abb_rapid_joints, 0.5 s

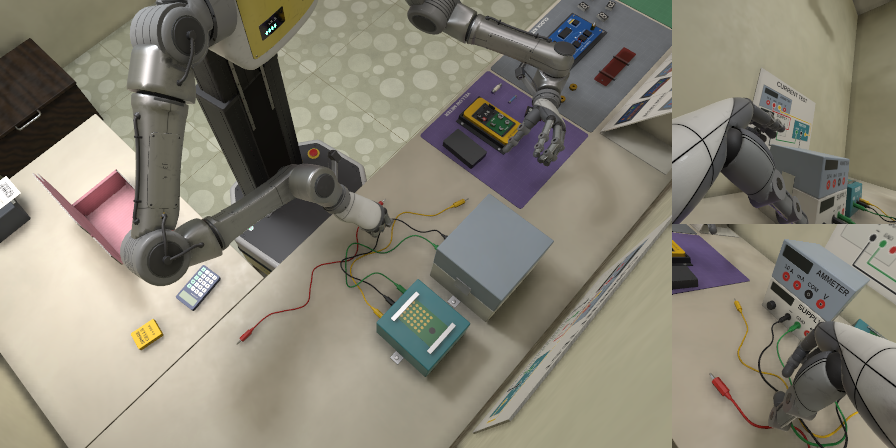R joints 27 57 -79 128 2 -58 86, 440 -156 81, -7 16 -98, 98 22 -4, 10, tips 17 32 123, 18 70 124, 7 47 80, -11 44 72. L joints 27 19 5 61 117 -76 -50, 652 156 167, -10 -95 -30, -68 29 -67, 104, tips 9 10 133, 25 -112 135, 6 -113 135, -11 -113 131. Torso joints 864. Camera 758 -590 1234, -30 30 -91, 81 59 -7
T_ROB_R: MoveAbsJ [27.0,57.5,-78.8,127.6,1.6,-57.8,86.3], vmax, fine, tool0;
T_ROB_R: g_MoveTo 10.4;
T_ROB_R: Set_thumb [16.5,31.8,122.6];
T_ROB_R: Set_index [18.1,69.7,123.9];
T_ROB_R: Set_middle [6.8,47.0,80.4];
T_ROB_R: Set_ring [-10.9,43.7,71.5];
T_ROB_L: MoveAbsJ [26.6,19.4,4.7,60.8,116.8,-76.5,-50.2], vmax, fine, tool0;
T_ROB_L: g_MoveTo 103.7;
T_ROB_L: Set_thumb [8.8,9.9,133.1];
T_ROB_L: Set_index [24.9,-112.4,134.9];
T_ROB_L: Set_middle [6.5,-112.6,135.3];
T_ROB_L: Set_ring [-11.4,-113.2,131.3];
Set_torso [864.2];

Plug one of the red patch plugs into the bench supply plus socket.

T_ROB_R: MoveAbsJ [10.2,50.5,-71.4,125.6,-16.4,-59.3,105.8], vmax, fine, tool0;
T_ROB_R: g_MoveTo 10.2;
T_ROB_R: Set_thumb [16.4,32.0,122.6];
T_ROB_R: Set_index [18.2,69.8,123.9];
T_ROB_R: Set_middle [6.8,47.3,80.8];
T_ROB_R: Set_ring [-10.9,43.7,71.6];
T_ROB_L: MoveAbsJ [26.8,19.4,4.7,60.5,116.8,-76.5,-50.3], vmax, fine, tool0;
T_ROB_L: Set_middle [6.5,-112.5,135.3];
